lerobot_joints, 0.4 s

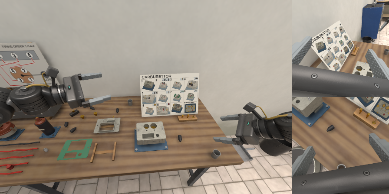R joints 71 75 -63 133 -56 -3 -97, 463 -286 1056, 43 53 -72, 86 -49 15, 110. L joints 33 65 -7 140 -40 -4 -103, 475 221 1235, 61 -79 -9, -77 -56 -32, 110. Torso joints 769. Base. Camera 135 10 1475, 77 9 -63, 12 -99 0
{"right_j1.pos": 70.7, "right_j2.pos": 74.7, "right_j3.pos": -63.2, "right_j4.pos": 133.4, "right_j5.pos": -56.0, "right_j6.pos": -3.1, "right_j7.pos": -96.6, "right_grip.pos": 100, "left_j1.pos": 32.6, "left_j2.pos": 64.5, "left_j3.pos": -7.5, "left_j4.pos": 139.6, "left_j5.pos": -39.9, "left_j6.pos": -4.2, "left_j7.pos": -103.0, "left_grip.pos": 100, "t1.pos": 768.6, "forward.pos": 0.0, "left.pos": 0.0, "turn_left.pos": 0.0}

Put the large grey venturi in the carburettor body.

{"right_j1.pos": 82.5, "right_j2.pos": 77.2, "right_j3.pos": -77.7, "right_j4.pos": 132.2, "right_j5.pos": -59.3, "right_j6.pos": 2.9, "right_j7.pos": -94.4, "right_grip.pos": 100, "left_j1.pos": 32.6, "left_j2.pos": 64.6, "left_j3.pos": -7.5, "left_j4.pos": 139.5, "left_j5.pos": -39.9, "left_j6.pos": -4.1, "left_j7.pos": -103.0, "left_grip.pos": 100, "t1.pos": 768.0, "forward.pos": 0.0, "left.pos": 0.0, "turn_left.pos": 0.0}
